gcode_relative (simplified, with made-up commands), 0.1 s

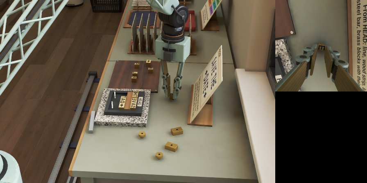R 647 -539 33, 0 0 -100, -25 -97 0, 20. Base. Camera -830 -664 923, 84 15 -51, 17 -99 -2

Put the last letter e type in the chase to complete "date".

G91 G1 X-1.1 Y2.0 Z10.0 A0.0 B0.0 C-1.0 S12.3
